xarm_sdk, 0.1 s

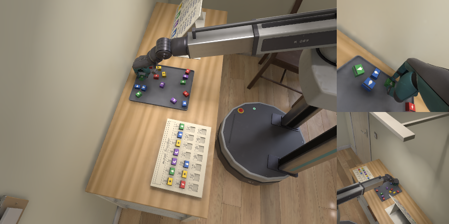R 817 188 40, 0 0 -100, 100 4 0, 0, tips 15 36 122, 15 65 123, 6 34 83, -8 30 74, -17 31 66. Base. Camera 496 779 855, 14 -47 -87, -95 -31 1
arm.set_servo_cartesian([817.3, 187.6, 39.6, -179.9, 0.2, 92.4])
arm.set_gripper_position(0)
arm.move_thumb(14.9, 35.7, 121.5)
arm.move_index(15.2, 65.5, 122.6)
arm.move_middle(6.2, 34.3, 82.6)
arm.move_ring(-8.1, 30.3, 74.3)
arm.move_little(-17.2, 31.4, 65.9)
base.move(0.0, 0.0, 0.0)

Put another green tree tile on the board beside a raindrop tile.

arm.set_servo_cartesian([807.4, 197.1, 56.4, -179.9, 0.2, 92.4])
arm.move_thumb(16.2, 50.7, 115.9)
arm.move_index(17.2, 49.2, 118.7)
arm.move_middle(6.2, 33.3, 78.6)
arm.move_ring(-8.2, 29.5, 71.0)
arm.move_little(-15.5, 30.4, 62.8)
